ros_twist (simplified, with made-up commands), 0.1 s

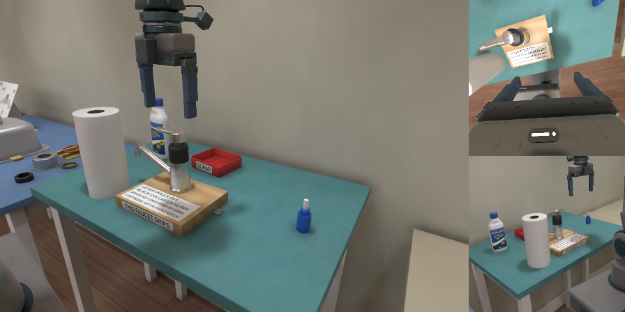R 407 -62 269, 0 0 -100, 0 -100 0, 110. Camera 100 -495 385, 69 61 -38, 67 -75 1

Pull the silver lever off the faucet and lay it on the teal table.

twist: {linear: {x: 0.000, y: 0.000, z: 0.000}, angular: {x: 0.00, y: 0.00, z: 0.00}}
gripper: {position: 0.070}
